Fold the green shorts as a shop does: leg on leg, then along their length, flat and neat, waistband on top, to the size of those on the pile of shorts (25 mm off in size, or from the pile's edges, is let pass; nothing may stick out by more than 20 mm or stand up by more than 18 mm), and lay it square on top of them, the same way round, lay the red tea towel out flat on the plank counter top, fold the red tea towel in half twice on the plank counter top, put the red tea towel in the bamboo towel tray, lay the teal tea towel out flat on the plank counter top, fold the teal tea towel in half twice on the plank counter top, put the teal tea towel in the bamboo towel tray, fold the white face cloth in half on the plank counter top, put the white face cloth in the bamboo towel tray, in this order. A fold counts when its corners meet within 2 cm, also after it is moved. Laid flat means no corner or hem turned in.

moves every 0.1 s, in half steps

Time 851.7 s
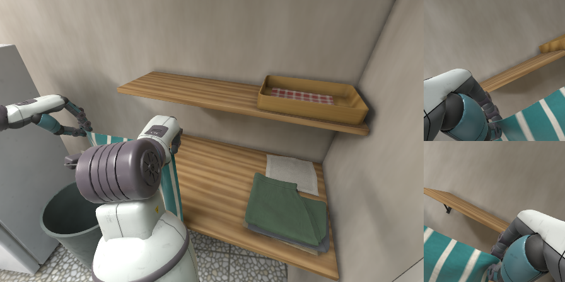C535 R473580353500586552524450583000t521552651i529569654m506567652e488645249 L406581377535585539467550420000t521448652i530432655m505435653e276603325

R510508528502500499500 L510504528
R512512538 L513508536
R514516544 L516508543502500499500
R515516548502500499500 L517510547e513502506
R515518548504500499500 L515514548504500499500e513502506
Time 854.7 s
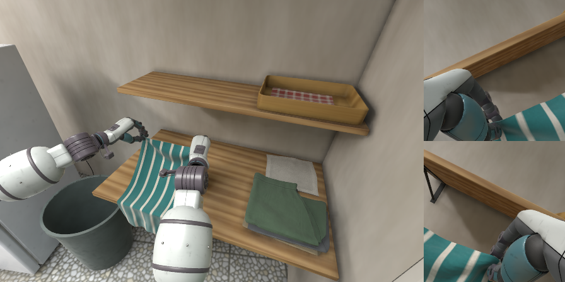C535 R493626411506572569520432570000t521552651i529569654m506567652e477649250 L427627436541572556471568433000t521448652i530432655m505435653e304626322

R505528515504500499500 L504528516504500499500
R503520509e508498497 L502522512
R501512504 L502512506
hold
hold
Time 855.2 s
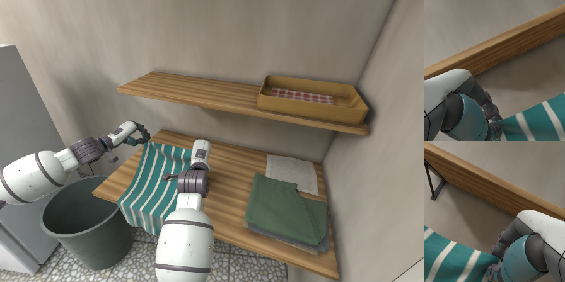C535 R494631413507571570519430569000t521552651i529569654m506567652e478649250 L428631438541571557472569434000t521448652i530432655m505435653e306629321

hold
hold
hold
hold
L500500500
hold
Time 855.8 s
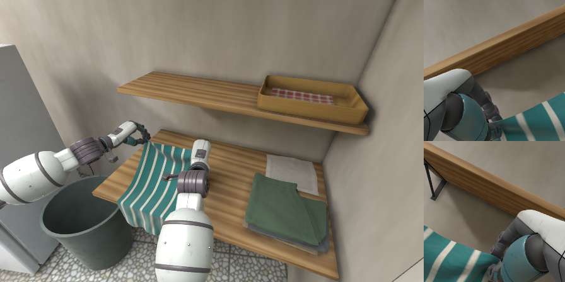C535 R494631413507571570519430569000t521552651i529569654m506567652e478649250 L428631438541571557472569434000t521448652i530432655m505435653e306629321

hold
hold
B501500500
B509500500
B523500501
B539500502
